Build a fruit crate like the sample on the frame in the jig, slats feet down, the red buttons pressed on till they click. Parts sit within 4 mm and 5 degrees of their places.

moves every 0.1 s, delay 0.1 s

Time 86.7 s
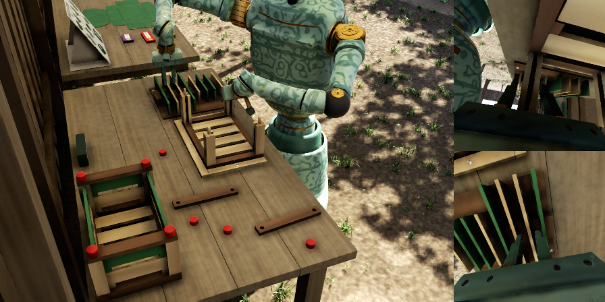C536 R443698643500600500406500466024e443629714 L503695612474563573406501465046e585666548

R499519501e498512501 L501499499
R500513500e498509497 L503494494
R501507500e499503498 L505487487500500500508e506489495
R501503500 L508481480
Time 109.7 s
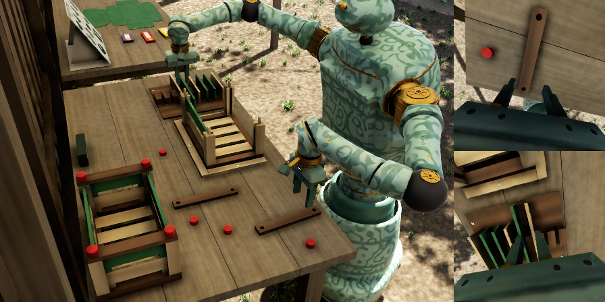C536 R457693634500600502406500466024e524628660 L554702478500600501460499592054e606651427

R501503500
hold
hold
hold
R496499508
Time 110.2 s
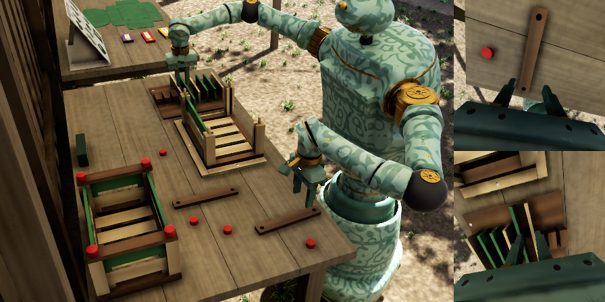C536 R457694634500600502406500466024e524629661 L554702478500600501460499592054e606651427

R492500518
R488503528
R485508533
R488516526
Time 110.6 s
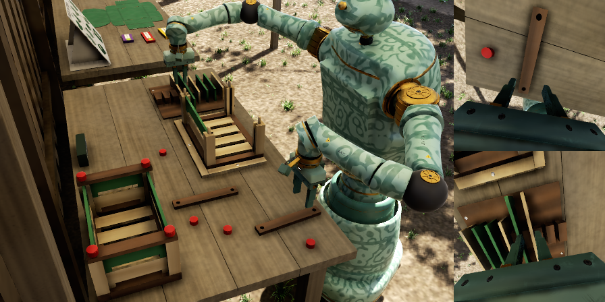C536 R454695641500600502406500466024e523630660 L554702478500600501460499592054e606651427

R493524515
R497524507
R500519502
R501513501
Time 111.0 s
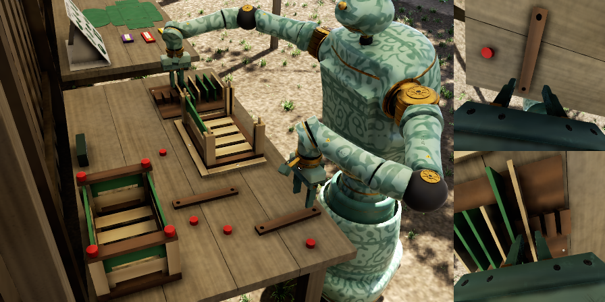C536 R450703649500600502406501466024e521636658 L554703478500600501460499592054e606651427

R501508500
R500503500
R500500500
hold
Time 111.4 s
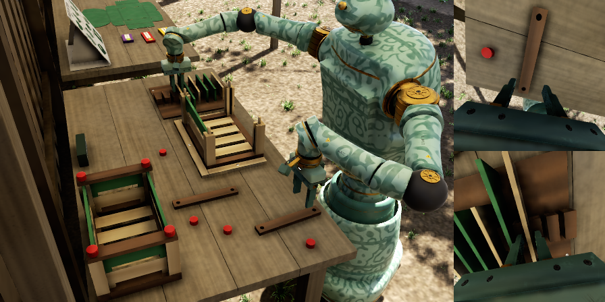C536 R451708649500600502406501466024e521637658 L554702478500600501460499592054e606651427

R501499500500501500476
hold
hold
hold
